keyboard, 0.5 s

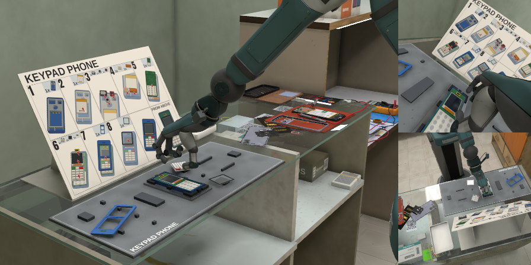R -59 488 1140, -9 99 -13, -80 0 60, 30, tips 16 16 107, 16 78 108, 6 43 74. Camera 534, 0 33 94, 100 1 0

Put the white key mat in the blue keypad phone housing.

> d1 r1 w6 i4 q4 l1 x4 thumb 0 3 0 index 0 -3 -1 middle 0 0 -1
